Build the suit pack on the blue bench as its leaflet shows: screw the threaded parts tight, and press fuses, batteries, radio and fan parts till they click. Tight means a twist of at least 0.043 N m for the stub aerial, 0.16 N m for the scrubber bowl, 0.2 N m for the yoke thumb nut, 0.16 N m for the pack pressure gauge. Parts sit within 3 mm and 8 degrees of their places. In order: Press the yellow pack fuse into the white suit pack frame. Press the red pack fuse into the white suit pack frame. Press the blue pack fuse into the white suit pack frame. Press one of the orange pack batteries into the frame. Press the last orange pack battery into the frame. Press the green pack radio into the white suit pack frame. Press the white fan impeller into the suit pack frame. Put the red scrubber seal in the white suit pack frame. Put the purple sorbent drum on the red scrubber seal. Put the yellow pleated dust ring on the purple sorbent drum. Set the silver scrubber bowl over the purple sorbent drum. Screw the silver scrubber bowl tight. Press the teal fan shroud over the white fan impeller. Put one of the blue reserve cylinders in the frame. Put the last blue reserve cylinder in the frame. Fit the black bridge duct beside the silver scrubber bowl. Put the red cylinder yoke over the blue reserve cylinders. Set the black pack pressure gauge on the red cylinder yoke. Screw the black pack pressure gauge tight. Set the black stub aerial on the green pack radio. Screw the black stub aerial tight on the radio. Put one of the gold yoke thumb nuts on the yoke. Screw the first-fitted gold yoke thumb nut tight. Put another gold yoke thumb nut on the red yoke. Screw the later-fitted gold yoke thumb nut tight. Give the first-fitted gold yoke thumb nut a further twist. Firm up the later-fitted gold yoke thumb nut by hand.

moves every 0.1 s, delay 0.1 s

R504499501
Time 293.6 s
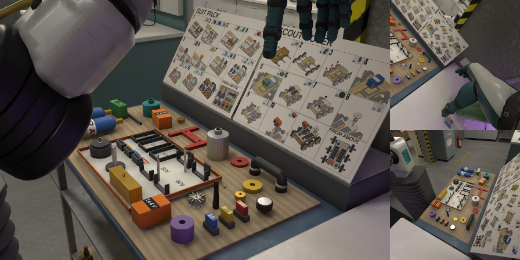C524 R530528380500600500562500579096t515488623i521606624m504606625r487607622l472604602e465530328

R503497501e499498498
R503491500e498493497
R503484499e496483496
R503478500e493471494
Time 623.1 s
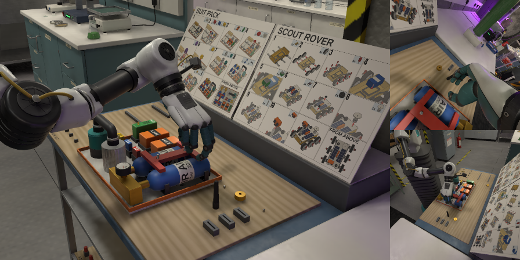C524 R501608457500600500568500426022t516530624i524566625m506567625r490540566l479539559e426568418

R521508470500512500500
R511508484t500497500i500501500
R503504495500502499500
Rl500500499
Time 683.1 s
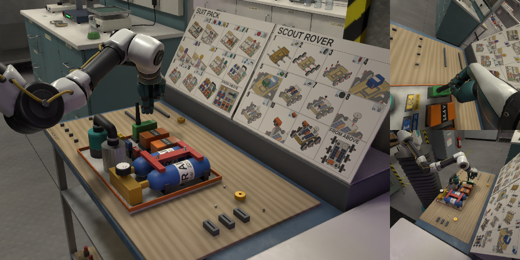C524 R465608530500600500495500600000t515543621i526551626m504551625r490542560l478540555e417576448

R499485499t502525487i495486493m499487492r501500500
Rt504533479i494482490m499483489r500501498l500501498
Rt503522487i495490495m497488493
Rt500515491i497494497m495493496r500501497l500501498
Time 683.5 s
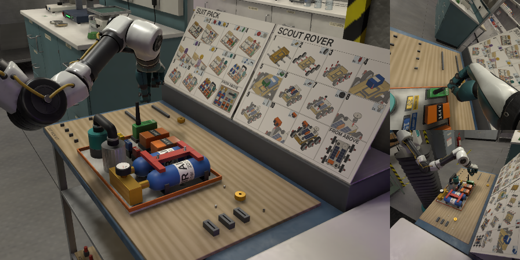C524 R465603530500600500495500600000t517548620i526547624m508549624r490542560l478540554e418575448

R498495500t498507496i499496499m495497499r500501497l500501498
R498488500t497498499i499502501m496501501l500501498
R499484500t498490503i500504502m501505503r500501498l500501498
R499489500r499500500l501500500
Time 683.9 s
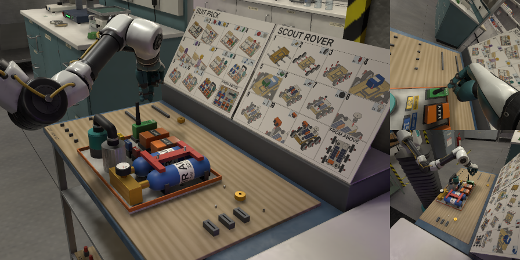C524 R465601530500600500495500600000t515550618i526549625m503548624r490543556l478542551e419575448

Rr500499502l501499502
Rm500501501r500498503l501498503
Rt501510497i498494498m500494497r500499503l501498503
Rt504527487i495486493m500486491 B502500502
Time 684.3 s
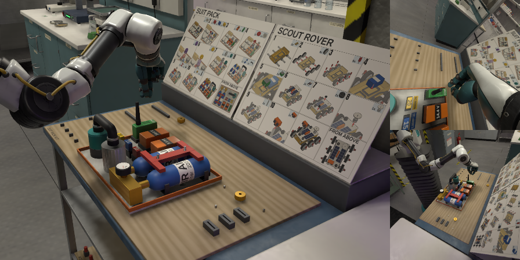C524 R465599530500600500495500600000t514542621i526551626m504552626r490542558l478541553e419574449

Rt506535479i493481490m499481487r500500499l500500499 B509502511
Rt503527484i494489494m497485490r500501497l500501498 B519504524
Rt500520489i496493497m496488493 B529506535
Rt500512493i501494497m495493496r500501497l500501498 B535507541
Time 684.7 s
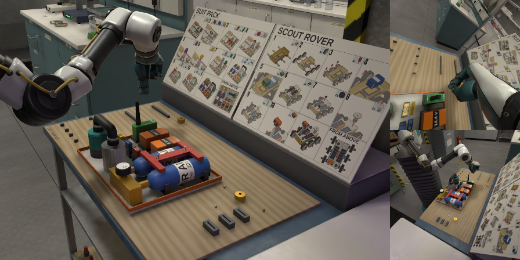C524 R463598537500600501492499600000t515547620i522548625m508550625r490542558l478540553e420574456

R500500505t501503497i504496499m495496498l500501498 B536508542
Rt499494500i501503501m497500500r500501498 B531507537
Rt499493502i501505502m501502502 B523504527
Rr500500502l501499502 B511502514
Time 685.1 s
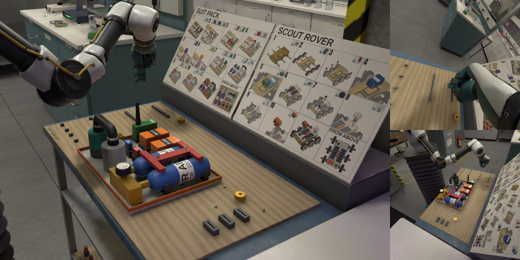C524 R456600571500600499480501598000t514547619i525548625m503551625r490543555l478542550e423574482

Rr500499503l501499503
Rt501510496i498493498m500494496r500498504l501499504
Rt504527487i495485493m499485490r500499502l500500502
Rt506535479i493481490m499481487r499500500l500500499
